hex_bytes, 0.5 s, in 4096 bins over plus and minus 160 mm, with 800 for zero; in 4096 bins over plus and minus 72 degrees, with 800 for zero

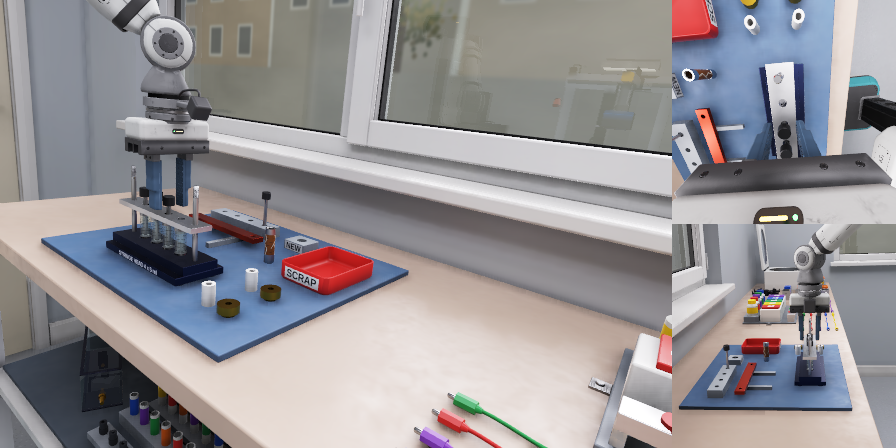R -242 165 668, 1 100 0, -62 1 -78, 34. Base. Camera 284, 3 26 97, 99 -10 0

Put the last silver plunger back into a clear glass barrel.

8007EF749800800800B17800800800
